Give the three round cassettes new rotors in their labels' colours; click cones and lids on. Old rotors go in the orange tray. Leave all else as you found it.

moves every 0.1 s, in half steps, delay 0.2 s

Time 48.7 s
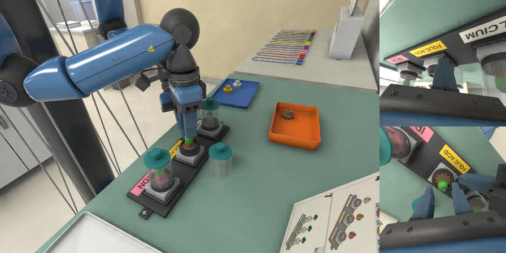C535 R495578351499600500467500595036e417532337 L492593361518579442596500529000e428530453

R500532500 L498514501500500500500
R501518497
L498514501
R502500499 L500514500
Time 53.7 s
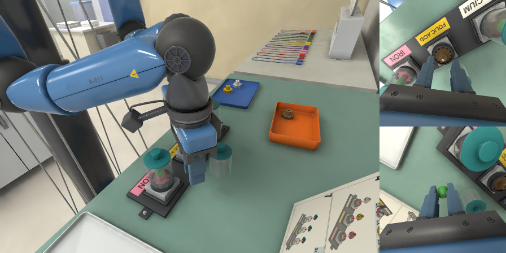C535 R498576313500600500467500595020e422532331 L495579350500600500596500529034e455532418

L498498501
R498500501
L500500500
hold
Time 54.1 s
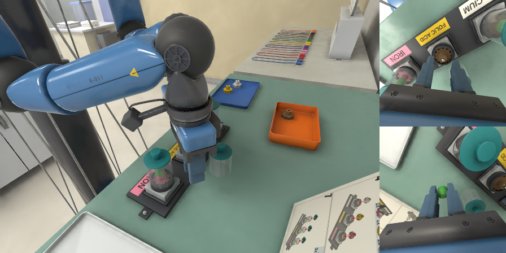C535 R498576314500600500467500595020e422532331 L495579351500600500596500529034e455532418

hold
L500516500
L500534500
L502540499
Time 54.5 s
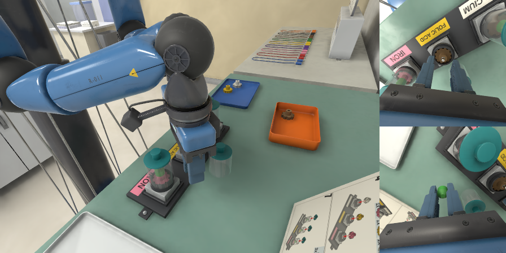C535 R498576314500600500467500595020e421532331 L495580351500600500596500529034e455532419

L502534499
L500520500
hold
hold
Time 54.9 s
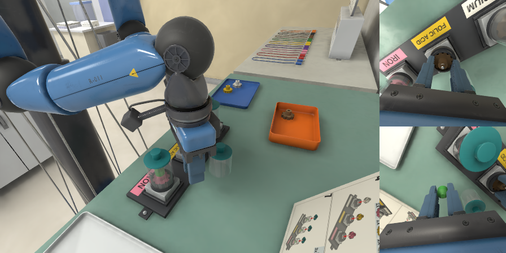C535 R498576314500600500467500595020e421532331 L495588350500600501596500529034e454532419

L500498500500500500466
hold
hold
hold
hold
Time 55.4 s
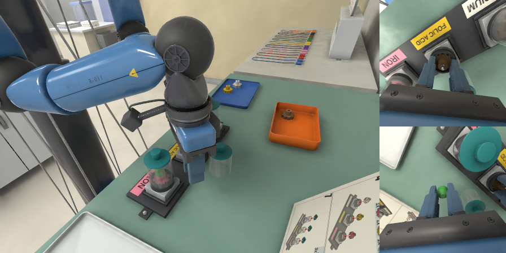C535 R498576314500600500467500595020e421532331 L495587350500600501596500529018e454532419

hold
L500498500
L500486500
L501470502
L503448501
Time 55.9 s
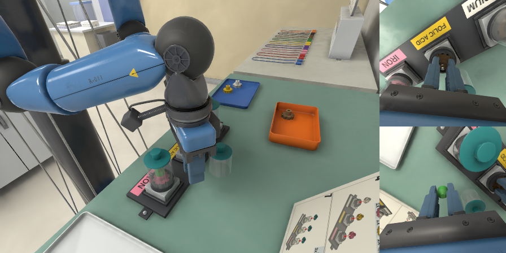C535 R498576314500600500467500595020e421532331 L495586350500600500596500529017e454532419

L511436504
L545458513500500500500
L579488523
L597506530
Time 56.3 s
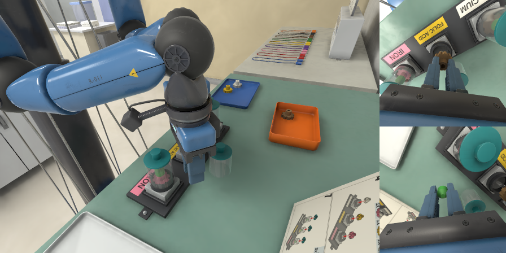C535 R498576314500600500467500595020e421532331 L500575352500600500596500529017e456531417

L600512530
L600514530
L597514530
L597512530
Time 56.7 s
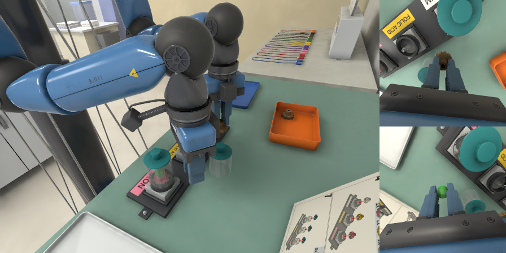C535 R498576314500600500467500595020e421532331 L522578358499600500596501529017e466529414

L599512529
L599514529
L599514529
L599512529
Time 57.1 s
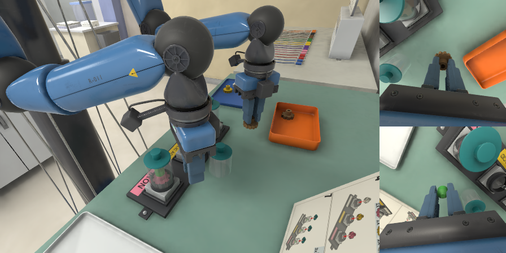C535 R498576314500600500467500595020e421532331 L544581365499600500596501529017e479524411

L597512528
L581510524
L564506520
L534504510
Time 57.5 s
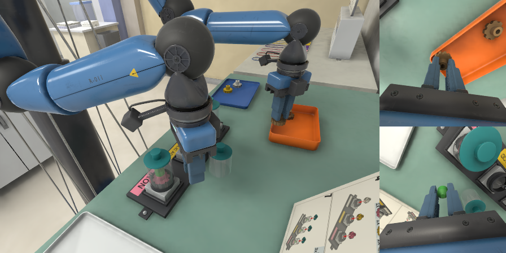C535 R498576314500600500467500595020e421532331 L564584371499600500596501529017e495514408

L510500502
hold
hold
hold
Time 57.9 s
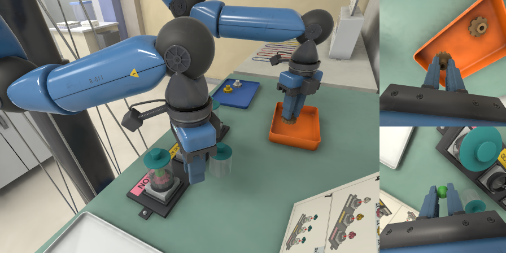C535 R498576314499600500467500595020e421532331 L569584373500600500596500529017e498511408

hold
L502500499
L501500497
hold
hold
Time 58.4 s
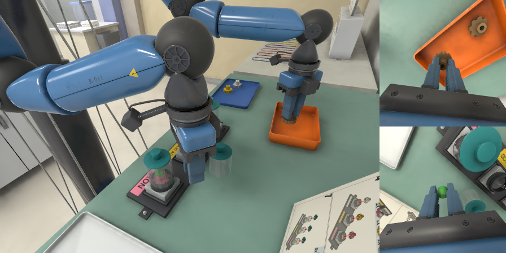C535 R498576314499600500467500595020e421532331 L569584372500600500596500529017e499511407

hold
L499518503
L499536503
L499542503
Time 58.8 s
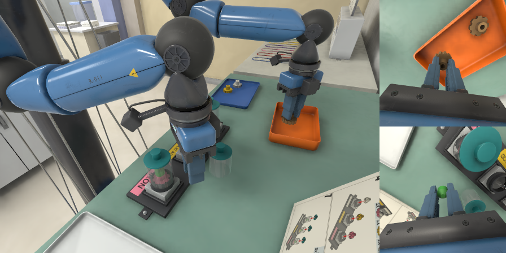C535 R498576314500600500467500595020e421532331 L569587372500600500596500529017e499511407

L499540503
L498530501
L500518500500500500511
L500510500
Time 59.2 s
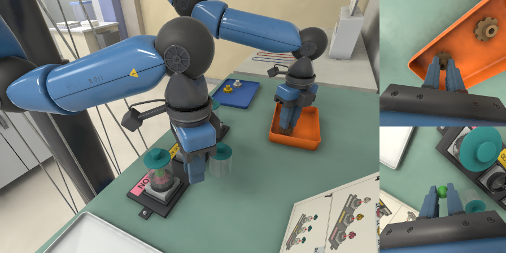C535 R498576314499600500467500595020e421532331 L569595373500600500596500529017e502508406

L500502500
hold
L498494501
L498472501
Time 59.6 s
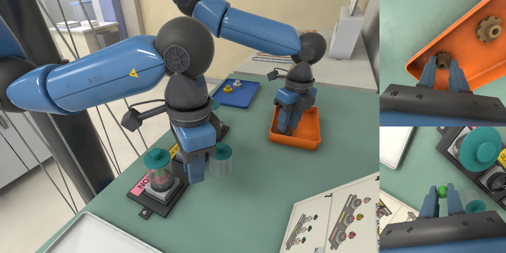C535 R498576314500600500467500595020e421532331 L569596373500600500596500529028e503507406

L496452506499500498510
L483456538
L470470571
L462486589
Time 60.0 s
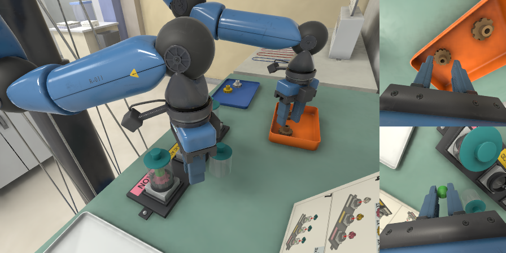C535 R498576314499600500467500595020e421532331 L567588376500600500596500529038e496514410

L460498594
L459504597501500502500
L461504596
L460502594
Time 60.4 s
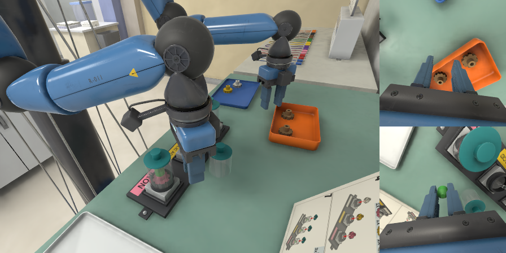C535 R498576314500600500467500595020e421532331 L558586399500600500596500529038e483524422

L460502594
L460504594
L460502594
L460502594
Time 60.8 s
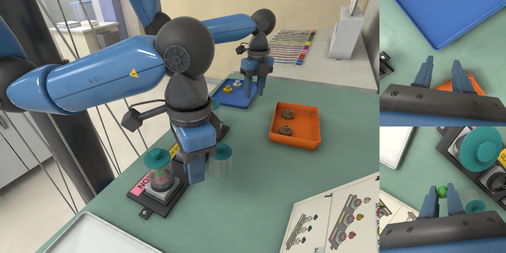C535 R498576314500600500467500595020e421532331 L549587420500600500596500529038e471530430

L462502593
L462502593
L462502590
L468502579
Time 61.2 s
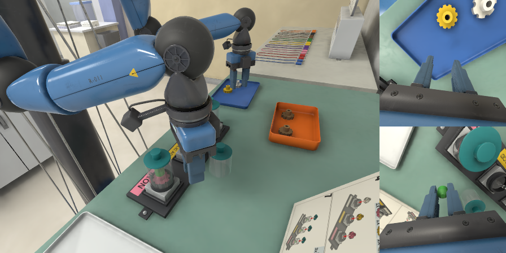C535 R498576314500600500467500595020e421532331 L541587439500600499596500529038e462532435

L476502559
L487500533
L496500509
hold
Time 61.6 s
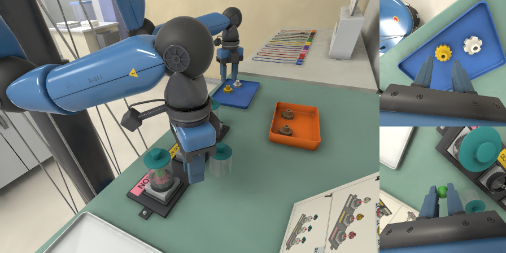C535 R498576314500600500467500595020e421532331 L536588452500600500596500529038e458533437

hold
L502516499
L503532501
L502538499
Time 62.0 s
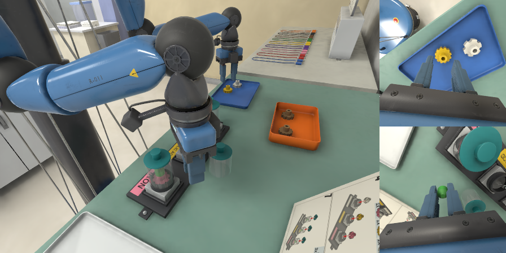C535 R498576314500600500467500595020e421532331 L536589452500600500596500529038e458533437

L502534499
L500520500
hold
hold
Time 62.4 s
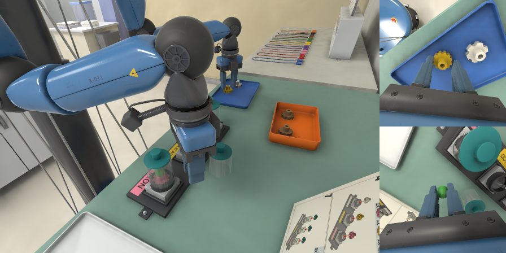C535 R498576314499600500467500595020e421532331 L536596452500600500596500529038e458533437

L500498500500500500462
hold
L500500500
hold
hold
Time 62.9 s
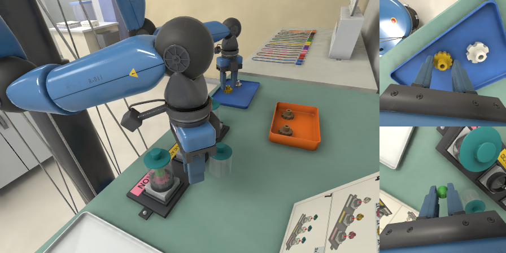C535 R498576314500600500467500595020e421532331 L536596452500600500596500529019e458533437

hold
L500498500
L500488500
L500472500
L497450495
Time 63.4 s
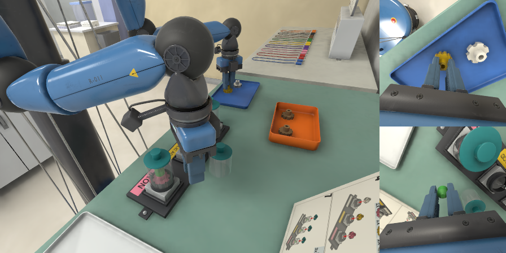C535 R498576314500600500467500595020e421532331 L536596452500600500596500529016e458533437

L493432486
L483432457
L470440428
L462446411
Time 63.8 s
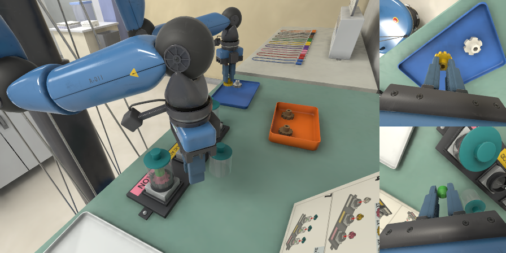C535 R498576314499600500467500595020e421532331 L535582447500600500596500529016e456533436

L461450408
L462454407499500498500
L462458407
L455468406496500497500
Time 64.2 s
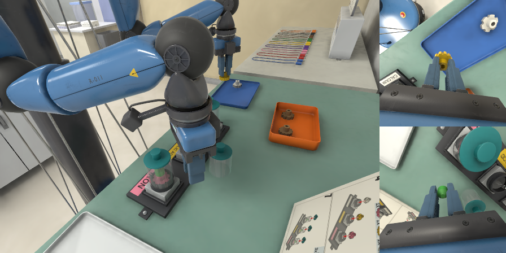C535 R498576314499600500467500595020e421532331 L527572430501600501596499529016e449533434

L450480404496500497500
L445492404497500499500
L441498404496500500500
L441500404
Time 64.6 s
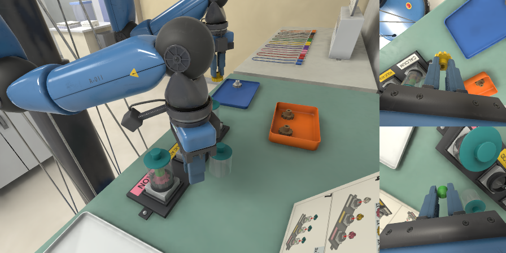C535 R498576314499600500467500595020e421532331 L517565409503600500596497529016e444534435

L439502405
L440502407497500504500
L444502405
L449508403499500503500
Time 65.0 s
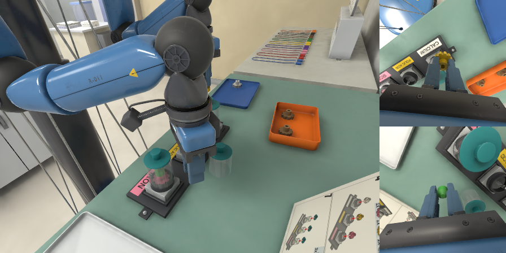C535 R498576314499600500467500595020e421532331 L502565385503600499596497529016e444534436

L459514400500500504500
L479528399503500505500
R500500500502500499500 L498540403
L506542419
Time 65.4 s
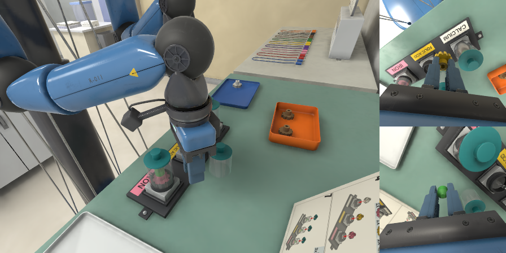C535 R498576314500600500467500595020e421532331 L494568367501600500596499529016e450533427

L508538440498500501500
L504522469
L502506490
hold
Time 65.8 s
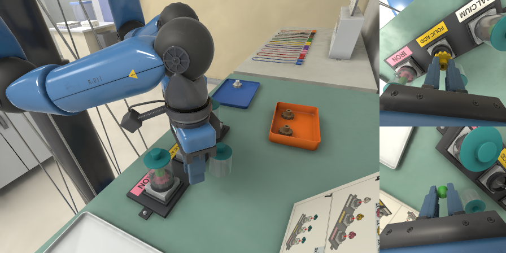C535 R498576314500600501467499595020e421532331 L495577351500600501596500529016e455532418

hold
L498508501
L499516503
L501522502
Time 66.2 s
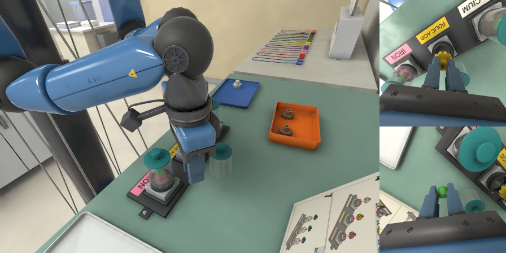C535 R498576314500600501467499595020e421532331 L495577350500600500596500529016e455532418

L500526500
L500528500
L499526503
L498514501
